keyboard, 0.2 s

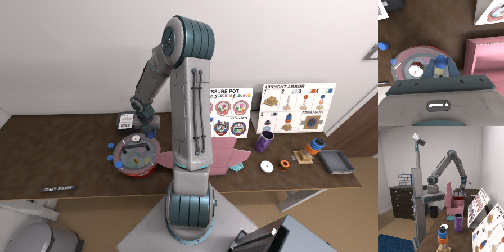R -188 664 492, -2 100 0, 100 2 3, 31. Base. Head -47 50. Camera 821, 1 77 64, 100 -1 0

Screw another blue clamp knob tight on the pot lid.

> f1 e25 x10
